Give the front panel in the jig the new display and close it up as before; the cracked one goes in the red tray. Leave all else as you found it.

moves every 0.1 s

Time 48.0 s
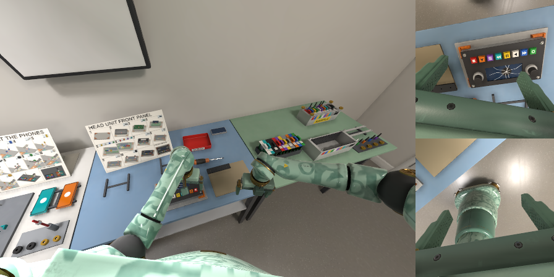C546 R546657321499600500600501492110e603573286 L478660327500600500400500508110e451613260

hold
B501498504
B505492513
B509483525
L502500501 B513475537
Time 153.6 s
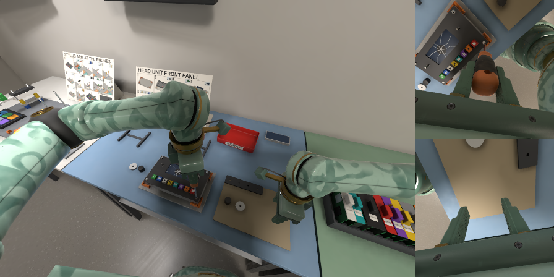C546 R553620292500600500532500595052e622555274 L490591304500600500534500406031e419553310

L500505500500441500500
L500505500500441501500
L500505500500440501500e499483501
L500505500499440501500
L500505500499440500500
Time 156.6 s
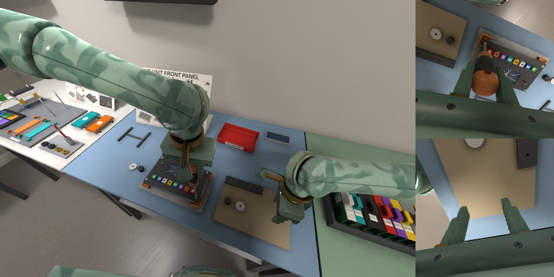C546 R552620292500600500532500595052e622555274 L490590304500600500404500528031e421511306

L500500500501556500500
L500500499500557500500e495524506
L500500499500558500500
L500500500501557500500
L500500500501557500500
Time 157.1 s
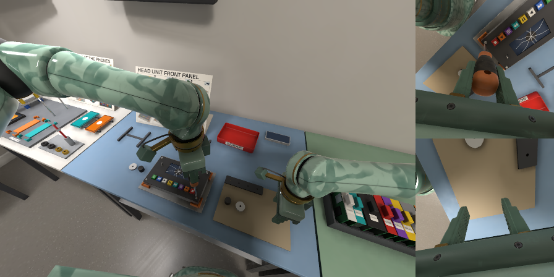C546 R552620292500600500532500595052e622555274 L490590304501600500481500598031e418523308

L500500499501556500500
L500500499501557500500e499524503
L500500499500557500500
L500500500500557500500
L500499500501558500500
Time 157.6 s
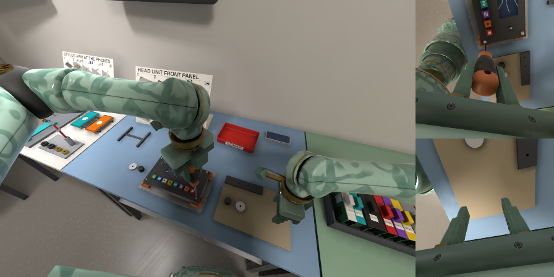C546 R552620292500600500532500595052e622555274 L490590304500600499578500563031e417535310

L500500499501557500500
L499500499501556500500e502523500
L499500499500556500500
L500500499500557500500
L500500500500558500500
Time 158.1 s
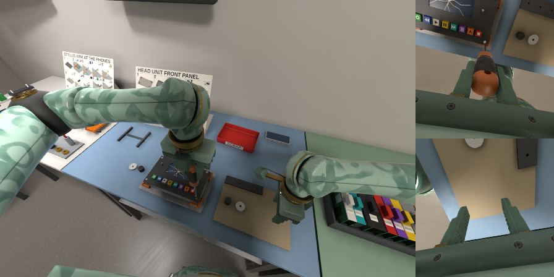C546 R552620292500600500532500595052e622555274 L490590304500600500591500459031e419546310

L500500499500557500500e504523498
L499500500501556500500
L499500500501557500500
L500499499500553500500e503511499
L500499499500533500500
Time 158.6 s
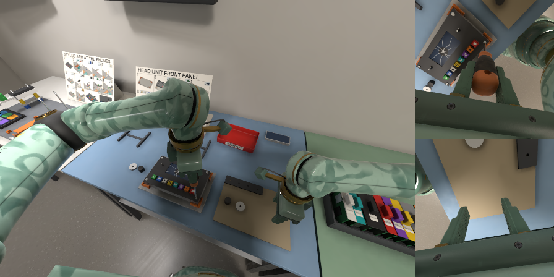C546 R552620292500600500532500595052e622555274 L490590304500600500508500400031e421556309

hold
hold
L500500500500500500500
hold
hold
L500500500
